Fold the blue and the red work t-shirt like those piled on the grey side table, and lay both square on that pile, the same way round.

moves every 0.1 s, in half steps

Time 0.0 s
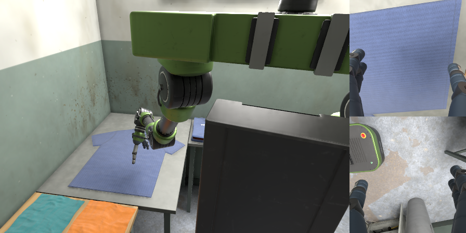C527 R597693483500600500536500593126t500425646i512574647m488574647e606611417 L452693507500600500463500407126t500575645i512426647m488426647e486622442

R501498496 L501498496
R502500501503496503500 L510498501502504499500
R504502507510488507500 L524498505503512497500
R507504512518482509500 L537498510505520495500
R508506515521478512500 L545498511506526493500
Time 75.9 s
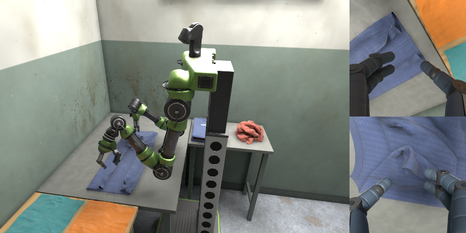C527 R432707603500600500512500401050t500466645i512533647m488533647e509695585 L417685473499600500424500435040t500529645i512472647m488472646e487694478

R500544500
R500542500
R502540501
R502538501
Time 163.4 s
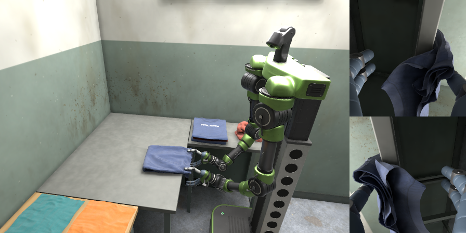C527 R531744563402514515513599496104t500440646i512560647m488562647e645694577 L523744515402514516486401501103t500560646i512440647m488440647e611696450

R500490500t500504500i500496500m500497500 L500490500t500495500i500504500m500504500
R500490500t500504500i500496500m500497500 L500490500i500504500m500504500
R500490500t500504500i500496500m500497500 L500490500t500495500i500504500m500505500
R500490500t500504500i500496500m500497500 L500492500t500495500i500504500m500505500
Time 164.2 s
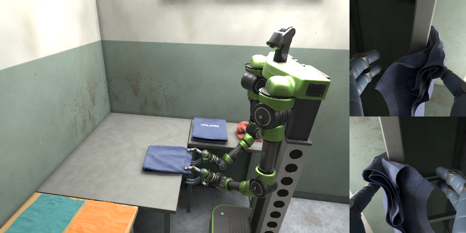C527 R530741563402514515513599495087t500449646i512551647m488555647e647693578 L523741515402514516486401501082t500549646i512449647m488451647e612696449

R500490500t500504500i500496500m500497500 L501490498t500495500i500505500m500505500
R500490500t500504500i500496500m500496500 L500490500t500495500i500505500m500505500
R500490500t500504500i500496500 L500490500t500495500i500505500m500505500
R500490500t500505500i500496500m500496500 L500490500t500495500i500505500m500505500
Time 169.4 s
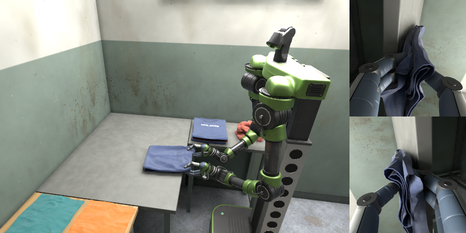C527 R530728563403518515517598492003t500490646i512509647m488509647e655691581 L522729515403518516481402499005t500514646i512492647m488491646e617694441

R502476501496500491500 L502474499501500490500
R502476501497502489500 L501474498501500490500
R500474500496502486500 L501472498499500487500
R498472499496502486500 L498470499500498485500
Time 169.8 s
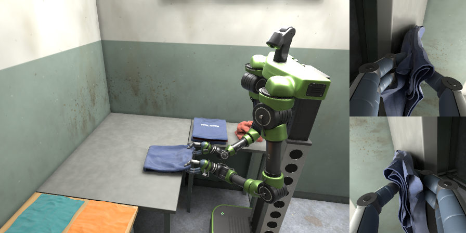C527 R530725563404525516523597490003t500490646i512510647m488509647e658689583 L522725515404524516475403499005t500514646i512492647m488491646e618693438

R498466501496500484500 L496466499499498483500
R496464501495500480500 L496464501497500481500
R493460502496500478500 L494460500498500477500t500468481i500526486
R492456500495500474500 L491456502497500474500
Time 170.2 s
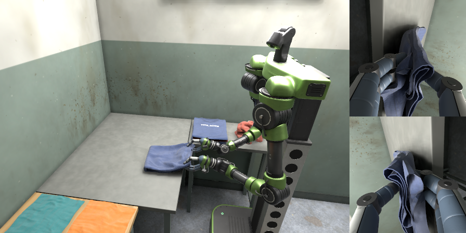C527 R529720564408535515533593487003t500490646i512510647m488510647e661688584 L521720515407535515465406500005t500514646i512492647m488491646e620692435

R491454502496500472500 L489454501497500472500
R489452501494500469500 L489452501496500470500
R485450502494500469500 L487452503497500468500
R485450502494500469500 L485450502497500468500
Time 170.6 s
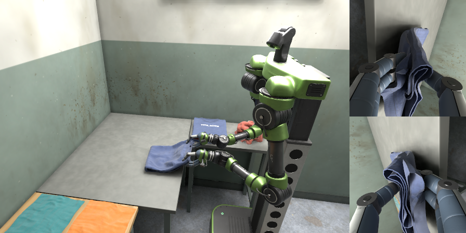C527 R527713564415550514548586484003t500490646i512510647m488510647e663687583 L519713515414550513450414501005t500513645i512491648m488491647e622692435

R484450500494500469500 L483450501497500468500
R483450501494500469500 L482452503497500468500
R479452500494502469500 L481452503497500468500
R479452502494502469500t500532480 L480454505497500468500
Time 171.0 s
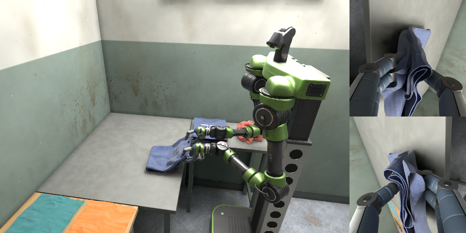C527 R524706565424564513561577480003t500490646i512510647m488510648e660689580 L516706516424564512436424503005t500513645i512491648m488491647e621693439

R475454501493502467500 L476454504497498468500
R473456501493500467500 L474454505497498466500
R471456500493500467500 L470454504497498466500
R468456501493500467500 L469454506497500466500
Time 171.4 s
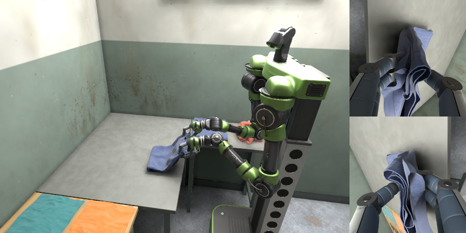C527 R520699565436576511573564476003t500491646i512510647m488510648e650693575 L512699516437577510423436503005t500513645i512490648m488490647e616695448

R468456501493502465500 L467456505495500465500
R466458503493502465500 L467458505495500465500
R466460503493502467500 L467460505495500467500
R466462503495502467500 L467462505497500468500
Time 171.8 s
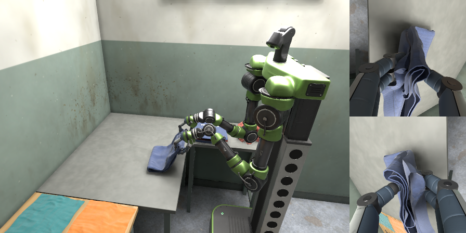C527 R515694566452587508583549473003t500491646i512510647m488510648e632696570 L507693517452587508413451504005t500512645i512490648m488490647e606697460

R468464503494500469500 L467464505496500470500
R470466504496500470500 L470466504496500470500
R472468504496500470500 L470466504496500470500
R472470504496500472500 L470468502496500470500
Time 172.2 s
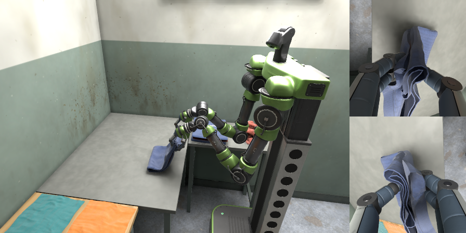C527 R510689566466594506590534472003t500491645i512510647m488511648e614696567 L502689518466594506406466505005t500512644i512490648m488489648e593695470

R472472504496500472500 L472472504496500472500
R472474504496500472500 L472474504495500474500t500470483
R472474503497500474500 L472476504495500474500
R472476503497500474500 L472476503497500474500
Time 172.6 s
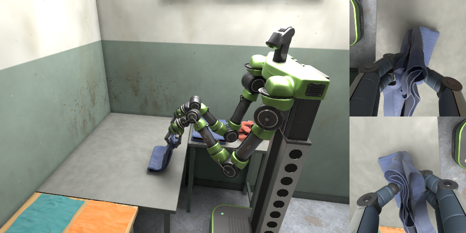C527 R505685567481598504594520471002t500491645i512510647m488511648e598693566 L498685519480598503402480505005t500512644i512489648m488489648e581691478

R472478503496500476500 L472478503496500476500
R474480505496500476500 L474478503496500476500
R474480503496500478500 L474480503496500478500
R476482504498500479500 L476482504496500478500
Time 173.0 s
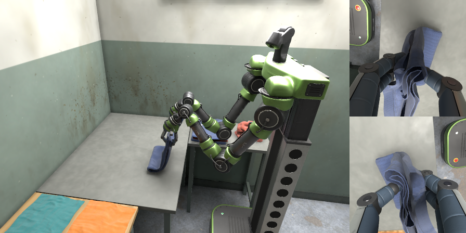C527 R501683568493600501595507471002t500491645i512510647m488511648e585688566 L494682519493600501400493506005t500512644i512489649m488489648e570686483

R476484504498500479500 L477484502498500479500
R478484504497500481500 L478486504498500479500
R478486504497500481500 L479486502497500481500
R481486503497500482500 L479488502497500482500
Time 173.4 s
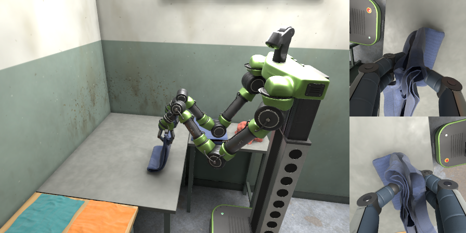C527 R498680569504600500596496471002t500491645i512510647m488511648e576683566 L490680520504600500400504506005t500511644i512489649m488489648e562681486

R485490502 L485490500
Li500529484m500528485
hold
L502496501501500498500
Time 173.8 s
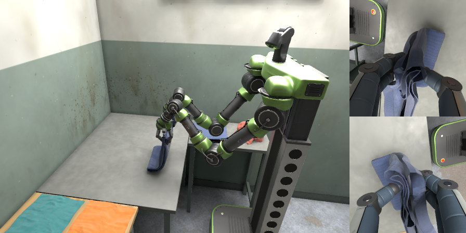C527 R496680569508600499595492471002t500491645i512510647m488511648e572681566 L488680520508600499400508506005t500511644i512489649m488489648e559679487

hold
R502498499
hold
hold
R502492499 L502492499
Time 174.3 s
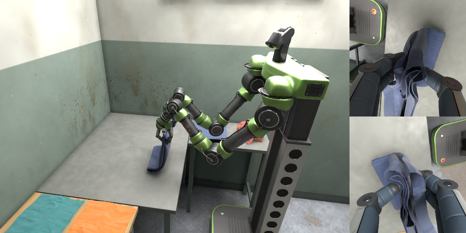C527 R496680569508600499595492471002t500491645i512510647m488511648e572681566 L488680520508600499401508506005t500511644i512489649m488489648e558679487

R502480499e496482501 L502480499e498482501
R502466501e496466501 L502466499e498468501
R502450501e496450501 L502452499e498452499
R504438499e494442500 L502440499e496442501
